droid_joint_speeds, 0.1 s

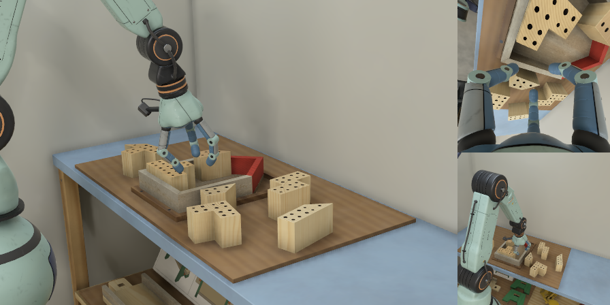R joints -2 7 132 3 20 -5, 391 16 121, 25 3 -97, 97 6 25, 57, tips 0 -37 146, 32 18 146, -32 18 146. Torso joints 288. Base. Camera -122 -1272 576, 40 87 -31, 90 -43 -4

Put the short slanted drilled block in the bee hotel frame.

[0.39, 0.42, -0.65, 0.02, 0.89, -0.38, 0.58, 0.000, 0.000, 0.000, 0.000, 0.000, 0.000, 0.000, 0.000, 0.000, 0.000, 0.000, 0.000, 0.00]
